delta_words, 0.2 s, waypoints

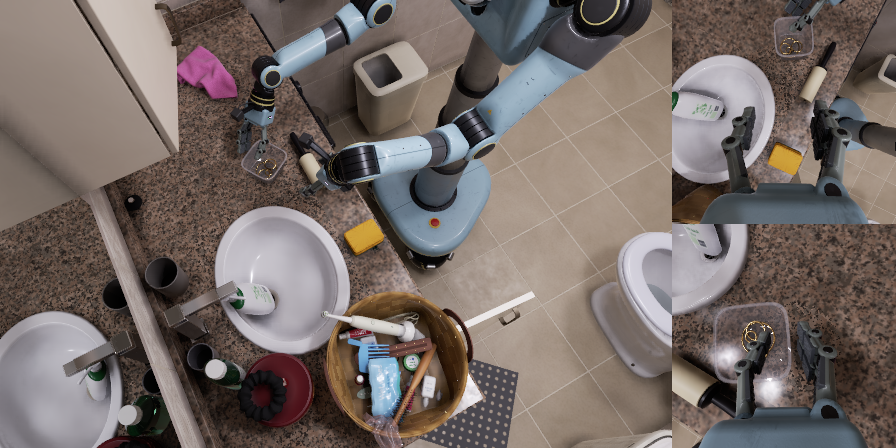R -247 1182 696, -28 79 -54, -84 7 54, 36. L -59 1023 531, -41 86 31, 60 0 80, 72. Camera 1234, -1 93 38, 100 1 0

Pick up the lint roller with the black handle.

R right 6 up 26 away 6 ccw 2 L right 0
